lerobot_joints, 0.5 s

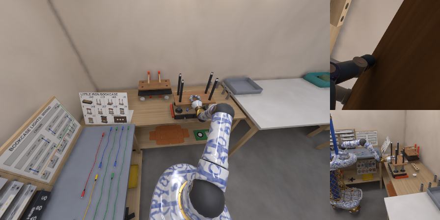R joints 31 70 13 82 -30 -58 3, 788 -199 961, 100 -1 -2, 2 1 100, 13, tips 0 -23 146, 8 8 145, -7 8 146. Torso joints 583. Base. Head -6 46. Camera 21 143 1609, 69 -7 -72, -10 -100 0
{"j1.pos": 31.3, "j2.pos": 69.7, "j3.pos": 13.1, "j4.pos": 82.1, "j5.pos": -30.5, "j6.pos": -58.0, "j7.pos": 2.9, "grip.pos": 9, "thumb_x.pos": 0.0, "thumb_y.pos": -22.7, "thumb_z.pos": 146.1, "index_x.pos": 7.8, "index_y.pos": 7.6, "index_z.pos": 144.9, "middle_x.pos": -7.3, "middle_y.pos": 7.5, "middle_z.pos": 146.3, "t1.pos": 583.1, "forward.pos": 0.0, "left.pos": 0.0, "turn_left.pos": 0.0, "pan.pos": -5.7, "tilt.pos": 45.7}

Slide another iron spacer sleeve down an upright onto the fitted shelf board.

{"j1.pos": 33.4, "j2.pos": 66.4, "j3.pos": 12.6, "j4.pos": 90.9, "j5.pos": -30.7, "j6.pos": -63.2, "j7.pos": 1.1, "grip.pos": 32, "thumb_x.pos": 0.0, "thumb_y.pos": -32.4, "thumb_z.pos": 146.2, "index_x.pos": 26.1, "index_y.pos": 15.0, "index_z.pos": 146.7, "middle_x.pos": -25.3, "middle_y.pos": 15.5, "middle_z.pos": 146.3, "t1.pos": 583.2, "forward.pos": 0.0, "left.pos": 0.0, "turn_left.pos": 0.0, "pan.pos": -5.8, "tilt.pos": 45.7}
